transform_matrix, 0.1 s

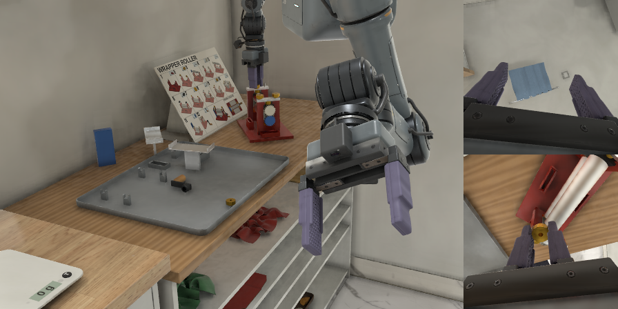R 81 -672 1043, 0 1 -100, -69 -73 0, 24. L 161 703 1208, 19 82 -54, -77 47 44, 94. Base. Camera 331 1212 1499, -8 -93 -35, -99 10 -4
right matrix: 0.727 -0.687 -0.003 0.081 -0.687 -0.727 0.005 -0.672 -0.006 -0.002 -1.000 1.043; gripper: 0.024
left matrix: -0.613 -0.767 0.192 0.161 -0.329 0.468 0.820 0.703 -0.719 0.439 -0.539 1.208; gripper: 0.094
base: 0.000 0.000 0.000

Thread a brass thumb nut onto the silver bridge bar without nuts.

right matrix: 0.827 -0.562 -0.004 0.068 -0.562 -0.827 0.004 -0.707 -0.005 -0.002 -1.000 1.044; gripper: 0.000
left matrix: -0.613 -0.767 0.192 0.161 -0.328 0.468 0.820 0.703 -0.719 0.439 -0.539 1.208
